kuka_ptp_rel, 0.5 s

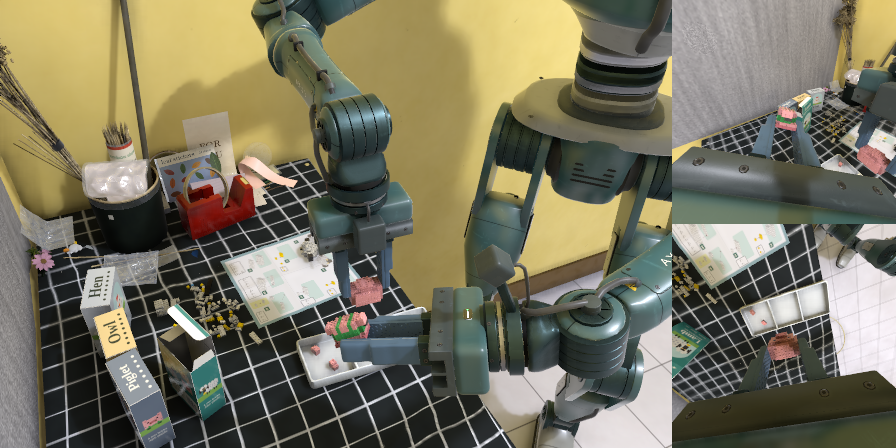R joints 49 52 -59 101 69 -85 4, 454 -259 156, 4 10 -99, -61 79 5, 39. L joints 57 -13 -56 29 -56 39 -109, 595 -218 223, 23 -95 -21, -95 -17 -28, 24. Torso joints 460. Camera 936 -106 665, -72 -28 -64, -37 93 0

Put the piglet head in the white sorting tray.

R: PTP_REL {A1 -5.70, A2 -3.30, A3 -5.15, A4 -3.52, A5 -8.75, A6 5.41, A7 -1.77}
R: GRIP(1.1)
L: PTP_REL {A1 -0.03, A2 0.05, A3 -0.03, A4 0.12, A5 -0.02, A6 -0.04, A7 0.06}
L: GRIP(0.0)
